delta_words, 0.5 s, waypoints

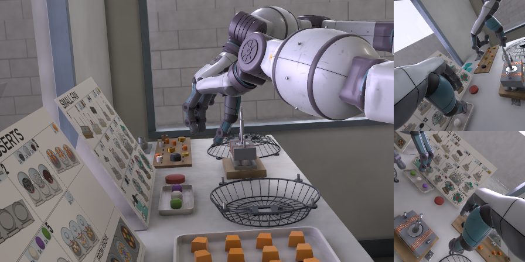R 31 244 1414, -2 100 -1, -94 -2 -33, 47, tips 21 10 154, 21 100 150, 9 54 93. L 14 239 1167, -24 94 25, 66 35 -67, 40, tips 22 -28 153, 30 -88 154, 6 -88 154. Base. Camera 386, -1 20 98, 100 5 0

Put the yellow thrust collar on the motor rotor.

R left 67 down 67 away 71 cw 8 close 24t503517480i504484485m500500500 L right 0 close 1t500500500i500501500m500501500 B500500500
